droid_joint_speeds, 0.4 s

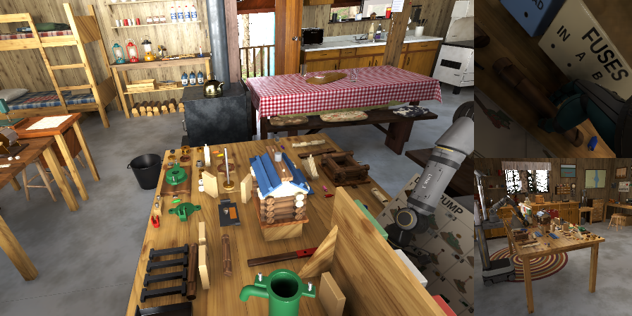R joints 12 47 21 107 -103 15 97, 519 52 816, -11 1 -99, 99 1 -11, 36, tips 13 15 104, 18 64 105, 4 63 106. Torso joints 578. Base. Camera 940 516 1545, -7 -87 -49, -99 12 -6

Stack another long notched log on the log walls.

[0.00, 0.00, -0.01, -0.01, 0.03, -0.01, -0.03, 0.55, 0.000, 0.000, 0.000, 0.000, 0.000, 0.000, 0.000, 0.000, 0.000, 0.000, 0.000, 0.000, 0.000]
